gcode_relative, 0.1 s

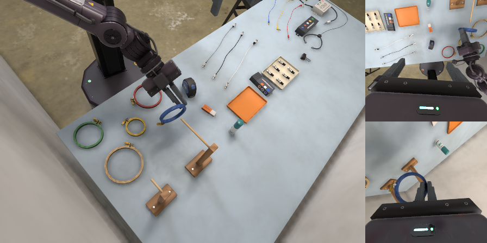R 682 -10 188, 80 30 -52, 4 84 54, 6. L 591 171 406, 0 0 -100, 0 -100 0, 110. Camera 905 -240 725, -28 33 -90, 53 83 14

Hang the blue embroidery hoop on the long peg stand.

T1 G91 G1 X5.1 Y0.9 Z-0.4 A0.0 B0.0 C0.3 S0.0
